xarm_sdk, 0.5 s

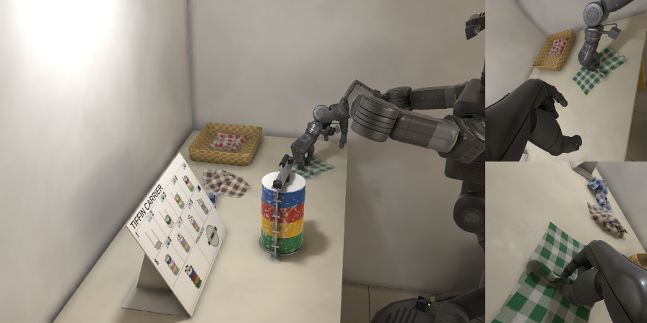R 620 -63 14, 0 0 -100, 34 94 0, 0, tips 15 38 123, 17 53 124, 6 45 63, -10 43 56, -22 42 51. L 433 137 248, 0 0 -100, -91 42 0, 36, tips 15 -12 125, 15 -82 126, 6 -44 74, -10 -40 66, -21 -39 60. Base. Camera -110 1662 954, 45 -77 -44, -86 -51 0
right.set_servo_cartesian([620.5, -63.0, 14.0, 180.0, -0.1, 160.1])
right.set_gripper_position(0)
right.move_thumb(15.2, 38.2, 122.9)
right.move_index(17.0, 52.7, 123.8)
right.move_middle(6.2, 44.8, 63.1)
right.move_ring(-10.2, 42.8, 56.2)
right.move_little(-21.9, 42.1, 50.7)
left.set_servo_cartesian([433.4, 136.6, 248.0, 180.0, -0.2, -114.9])
left.set_gripper_position(319)
left.move_thumb(15.1, -11.7, 124.6)
left.move_index(15.5, -81.7, 125.5)
left.move_middle(6.5, -43.8, 74.3)
left.move_ring(-9.6, -39.9, 66.0)
left.move_little(-21.5, -38.8, 59.6)
base.move(0.0, 0.0, 0.0)

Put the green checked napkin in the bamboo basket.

right.set_servo_cartesian([620.6, -63.2, 28.2, 180.1, -0.1, 160.1])
right.move_thumb(17.2, 55.4, 116.0)
right.move_index(19.4, 36.6, 116.8)
right.move_middle(6.2, 44.5, 63.7)
right.move_ring(-10.3, 42.7, 56.7)
right.move_little(-21.4, 42.1, 50.5)
left.set_servo_cartesian([433.7, 136.7, 247.9, 180.0, -0.2, -114.9])
left.move_thumb(15.2, -11.8, 124.6)
left.move_index(15.7, -82.0, 125.9)
left.move_middle(5.7, -43.6, 74.5)
left.move_ring(-9.6, -39.9, 66.2)
left.move_little(-21.0, -38.9, 59.0)
